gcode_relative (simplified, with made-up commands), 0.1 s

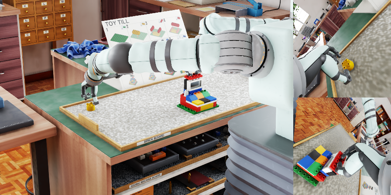R 496 -20 122, 0 0 -100, -3 100 0, 7, tips 14 25 91, 15 51 92, 6 37 56. L 668 324 34, 0 0 -100, -100 -3 0, 29, tips 13 -11 91, 13 -68 91, 6 -36 62. Camera -785 1135 723, 75 -55 -37, -59 -81 1

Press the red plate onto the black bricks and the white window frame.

T1 G91 G1 X0.0 Y-0.4 Z-0.2 A0.0 B0.6 C0.3 S0.0
